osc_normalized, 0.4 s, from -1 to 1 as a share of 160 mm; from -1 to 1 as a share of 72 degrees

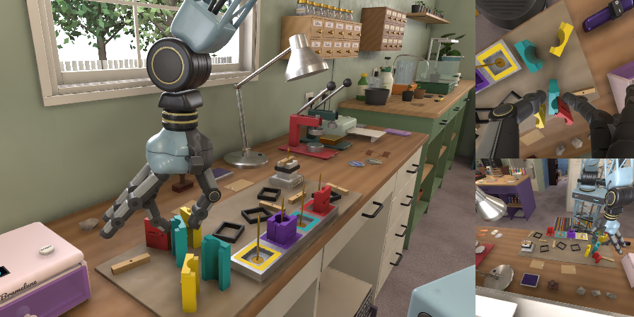R 582 322 107, 1 4 -100, 6 100 5, 30, tips 0 -28 176, 30 125 156, 0 25 178, -30 121 160. Camera 32 463 415, 86 -40 -32, -42 -91 1

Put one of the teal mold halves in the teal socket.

[0.002, -0.003, -0.091, 0.000, 0.000, 0.000, 0.70, 0.000, 0.039, 0.000, 0.000, 0.000, 0.000, 0.000, -0.021, 0.000, 0.000, -0.008, 0.008]
